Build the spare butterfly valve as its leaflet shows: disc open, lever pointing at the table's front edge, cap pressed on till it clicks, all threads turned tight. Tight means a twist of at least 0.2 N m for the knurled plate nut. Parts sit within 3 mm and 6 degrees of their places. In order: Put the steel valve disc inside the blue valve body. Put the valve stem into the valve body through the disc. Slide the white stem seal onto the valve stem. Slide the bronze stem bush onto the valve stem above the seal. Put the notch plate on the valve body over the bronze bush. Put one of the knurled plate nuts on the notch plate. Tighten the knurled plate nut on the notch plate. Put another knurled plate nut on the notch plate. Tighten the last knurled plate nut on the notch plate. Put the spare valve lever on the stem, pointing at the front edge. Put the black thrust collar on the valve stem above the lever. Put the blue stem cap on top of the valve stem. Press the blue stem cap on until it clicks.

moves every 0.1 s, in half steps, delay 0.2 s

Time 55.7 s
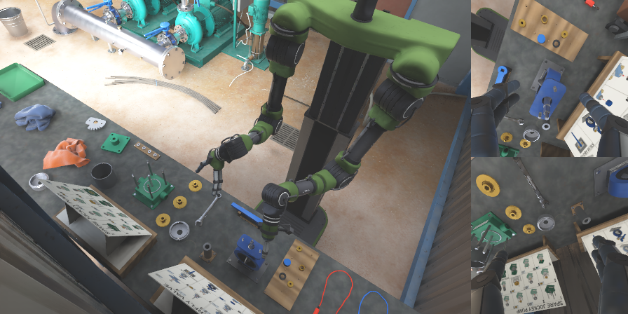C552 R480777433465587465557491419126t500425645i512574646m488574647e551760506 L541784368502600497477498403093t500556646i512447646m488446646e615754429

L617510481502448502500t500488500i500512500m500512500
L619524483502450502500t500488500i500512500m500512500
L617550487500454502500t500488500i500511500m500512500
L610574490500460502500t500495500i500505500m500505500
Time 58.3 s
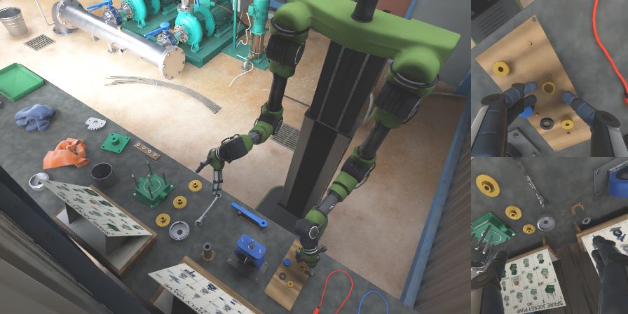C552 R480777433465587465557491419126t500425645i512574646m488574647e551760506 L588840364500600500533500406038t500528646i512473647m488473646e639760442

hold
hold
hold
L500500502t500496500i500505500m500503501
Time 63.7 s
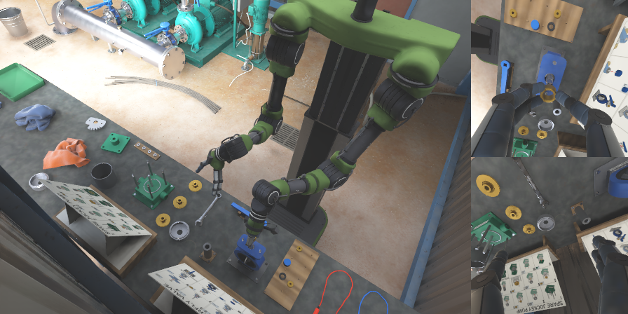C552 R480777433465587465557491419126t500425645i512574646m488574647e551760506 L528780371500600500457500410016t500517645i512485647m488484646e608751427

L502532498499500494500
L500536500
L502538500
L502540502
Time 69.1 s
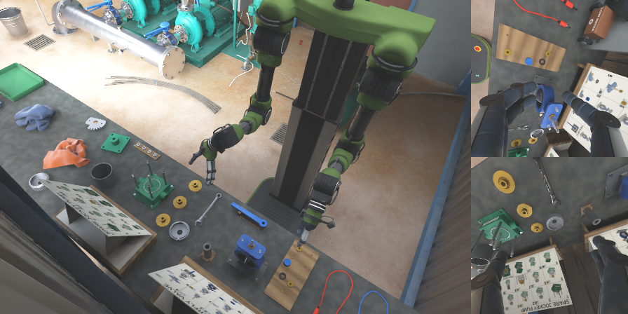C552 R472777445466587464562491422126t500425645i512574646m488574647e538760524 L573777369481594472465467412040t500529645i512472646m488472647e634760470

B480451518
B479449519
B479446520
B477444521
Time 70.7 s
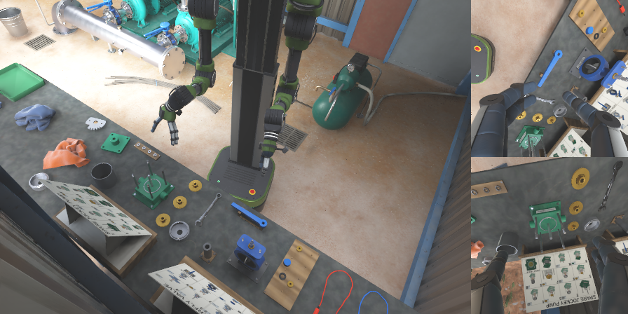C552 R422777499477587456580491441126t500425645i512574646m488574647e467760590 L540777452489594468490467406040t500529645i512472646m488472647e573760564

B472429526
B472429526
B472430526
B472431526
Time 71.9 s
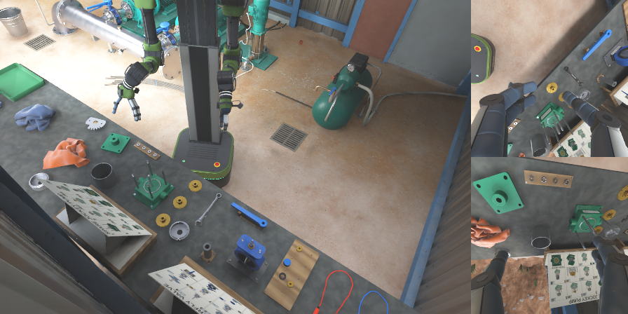C552 R369777532488587452592491461126t500425645i512574646m488574647e392760632 L495776514497594466511467406040t500529645i512472646m488472647e502760630

B479446520
B479449519
B480451518
B481454517
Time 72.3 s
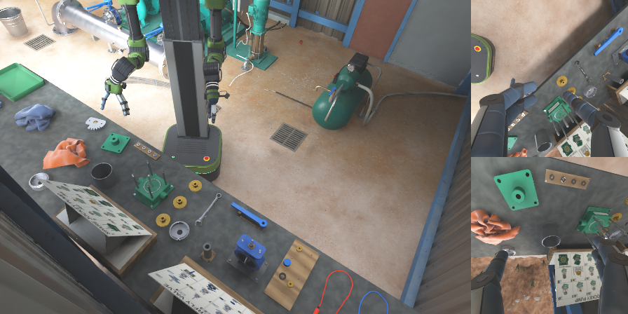C552 R353777540491587451594491467126t500425645i512574646m488574647e370760640 L480776530499594466517467407040t500529645i512472646m488472647e480760646

B483457516
B484461514
B485464513
B486467512
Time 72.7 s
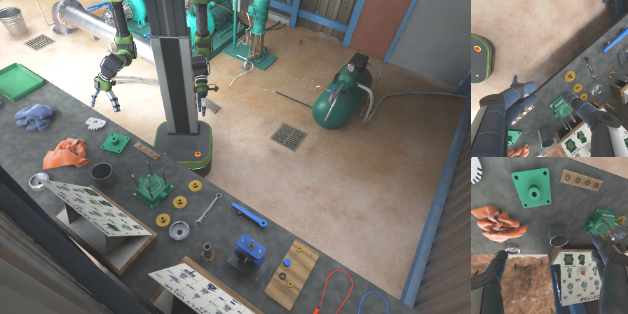C552 R342777544493587451595491471126t500425645i512574646m488574647e351760646 L468776540501594466521467408040t500529645i512472646m488472647e461760657

B488470511
B489474510
B491478509
B492481507
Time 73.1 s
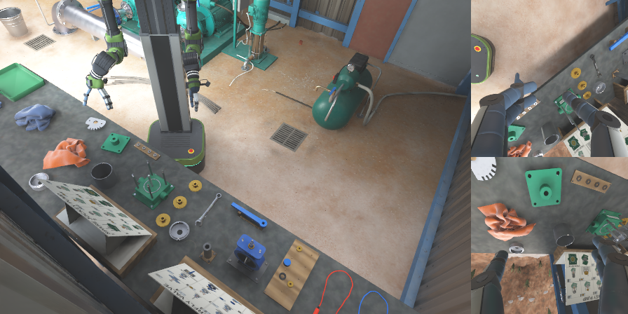C552 R330777548496587451596491475126t500425645i512574646m488574647e337760650 L457776549502594466525467409040t500529645i512472646m488472647e446760665

B494484505
B495488504
B497493503
B498497502
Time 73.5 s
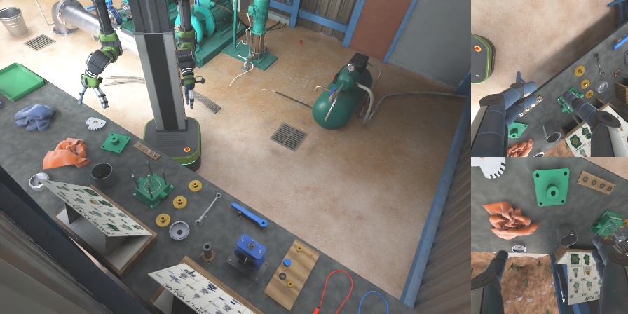C552 R324777550497587451597491477126t500425645i512574646m488574647e329760652 L451776554503594466527467410040t500529645i512472646m488472647e438760669

hold
hold
hold
hold
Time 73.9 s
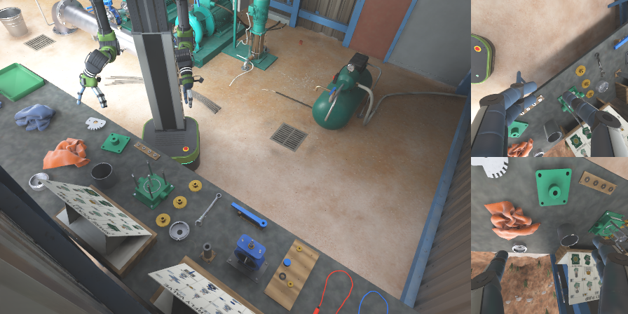C552 R323777550497587451597491478126t500425645i512574646m488574647e328760652 L450776555503594466528467410040t500529645i512472646m488472647e436760670

hold
R491512511504500499500
R483528522508500501500
R473554540514498502500
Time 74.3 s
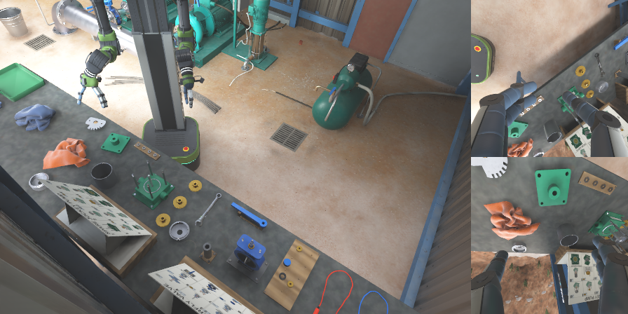C552 R323777550497587451597491478126t500425645i512574646m488574647e328760652 L450776555503594466528467410040t500529645i512472646m488472647e436760670

R463574553521498503500
R454590564525498503500
R448596569529500502500
R447600571528500500500
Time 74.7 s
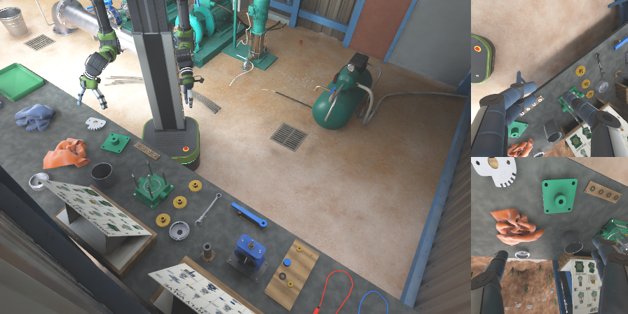C552 R321783554497589455597493478126t500425645i512574646m488574647e327760656 L450776555503594466528467410040t500529645i512472646m488472647e436760670

R447602571530500500500
R445604572530502498500
R445604574532504498500
R445604574532506496500
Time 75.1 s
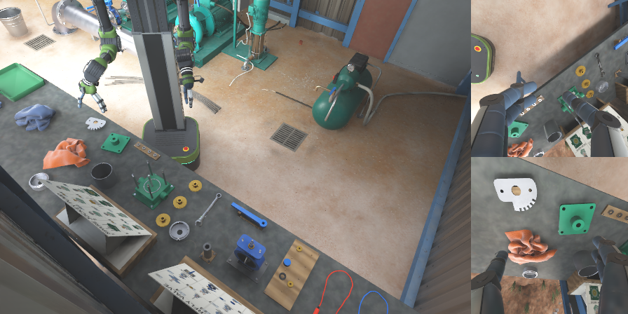C552 R311800566496596471597497478126t500425645i512574646m488574647e326760663 L450776555503594466528467410040t500529645i512472646m488472647e436760670

R447602571530506496500
R450600567528506494500
R459596556524506495500
R473582538516504496500
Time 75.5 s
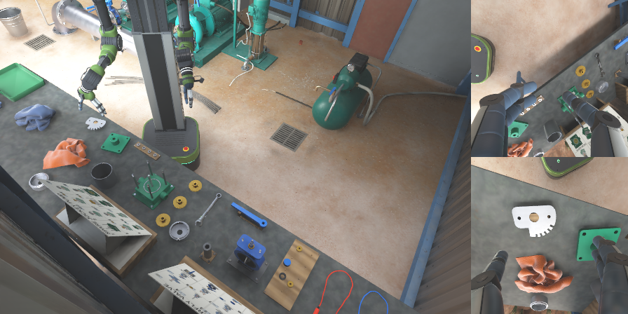C552 R304816577497599487597499476126t500425645i512574646m488574647e327760666 L450776555503594466528467410040t500529645i512472646m488472647e436760670

R487566522
R495540509
R499520504
hold
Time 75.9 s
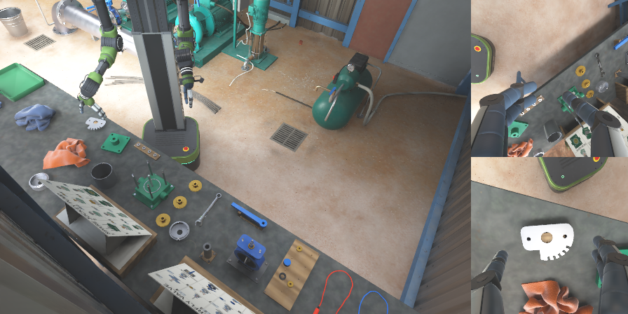C552 R297831585500600499596500473126t500425645i512574646m488574647e327760664 L450776555503594466528467410040t500529645i512472646m488472647e436760670

hold
hold
hold
hold
R498514502500502500500
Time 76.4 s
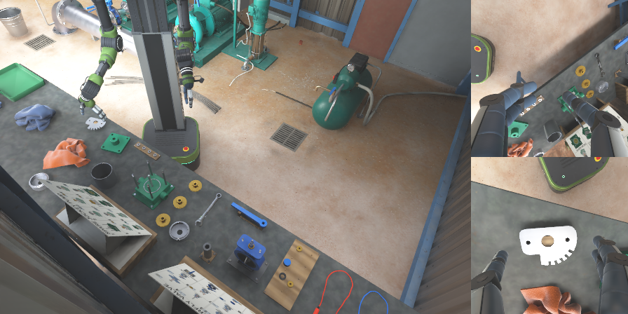C552 R297835586500600500596500473126t500425645i512574646m488574647e327760664 L450776555503594466528467410040t500529645i512472646m488472647e436760670

R496530502
R496548502502502500500
R494556503500502500500
R496554502500502500500
R498544502500502500500
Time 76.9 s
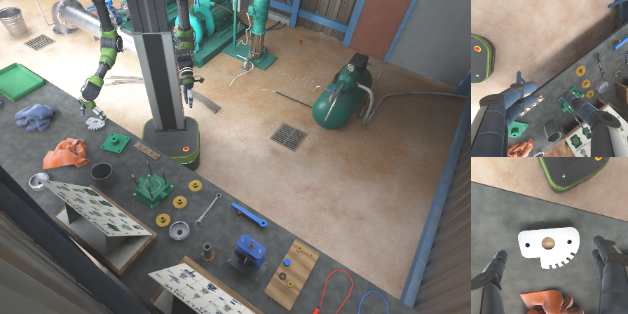C552 R297839586500600500596500472126t500425645i512574646m488574647e327760663 L450776555503594466528467410040t500529645i512472646m488472647e436760670

R500526502
hold
hold
R500500502
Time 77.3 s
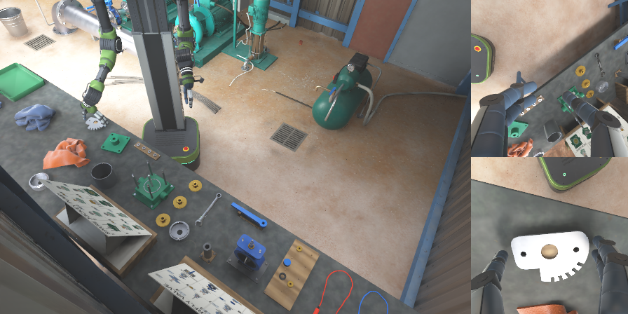C552 R296846586500600500596500471126t500425645i512574646m488574647e326760660 L450776555503594466528467410040t500529645i512472646m488472647e436760670

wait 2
Rt500505500i500495500m500495500
R500500500
Rt500505500i500495500m500495500
R500500502t500505500i500495500m500496500
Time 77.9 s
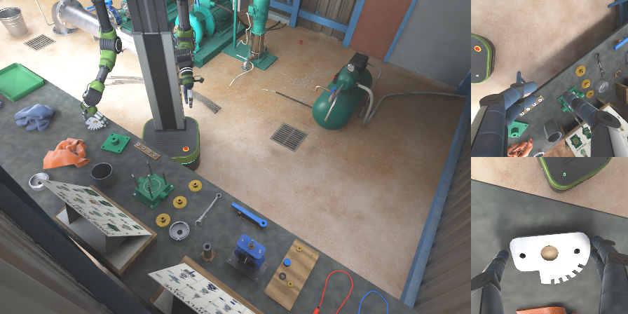C552 R296847586500600500596500471126t500428646i512571647m488571647e326760660 L450776555503594466528467410040t500529645i512472646m488472647e436760670

Rt500505500i500495500m500495500
Rt500505500i500495500m500501500
Rt500505501i500496501m500496501
Rt500517504i500487503m500487503
Rt500528504i500478504m500478504
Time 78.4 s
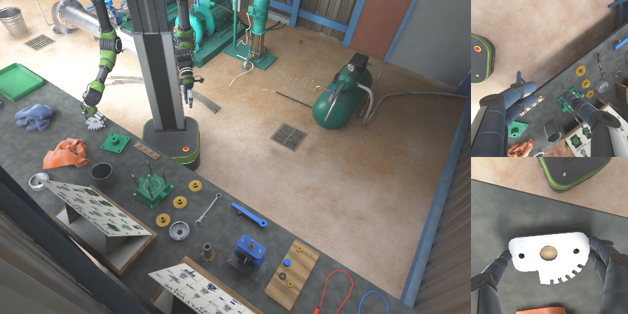C552 R296847586500600500596500471116t500433645i512566646m488567647e326760660 L450776555503594466528467410040t500529645i512472646m488472647e436760670

Rt500531503i500475504m500476504
Rt500531502i500474503m500475503
R500498502
R500488502
R500474502
R500450500
R502430500498502500500
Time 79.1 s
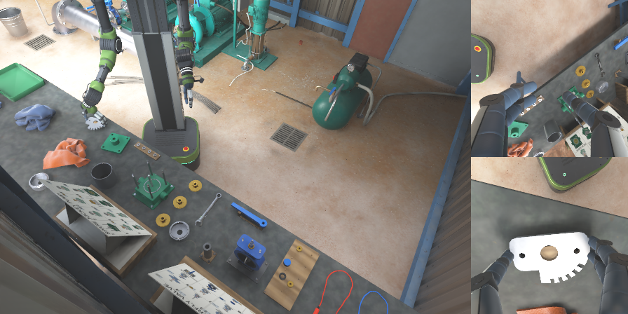C552 R296847586500600501596500471112t500436646i512565647m488566647e326760660 L450776555503594466528467410040t500529645i512472646m488472647e436760670

R508410497492506499500
R518406496485512496500
R527420490477520493500
R536442485471526492500
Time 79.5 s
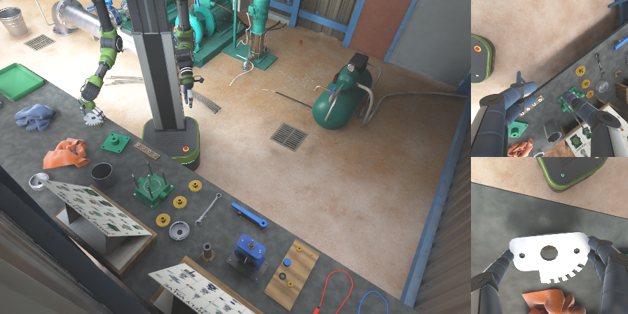C552 R297835585500600498595499469112t500436646i512565647m488566647e327760663 L450776555503594466528467410040t500529645i512472646m488472647e436760670

R544460482466530490500
R548468480464532488500
R548470480464534487500
R550470477466536484500
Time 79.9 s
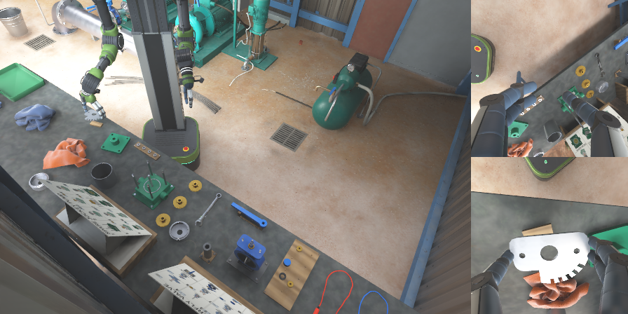C552 R302827583503599484591491459112t500436646i512565647m488566647e327759669 L450776555503594466528467410040t500529645i512472646m488472647e436760670

R552470477467536482500
R553470475467536480500
R553470477469536480500
R553468477471538480500
